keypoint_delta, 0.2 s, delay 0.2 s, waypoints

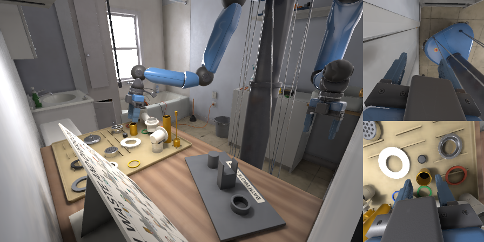R -247 322 801, -21 97 -15, -58 0 81, 51. L 517 297 581, -6 99 -10, -54 5 84, 70. Base. Camera 1268, 0 39 92, 100 1 0

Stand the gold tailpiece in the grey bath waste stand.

R500506500501501500499499500 L501501499 B499500500
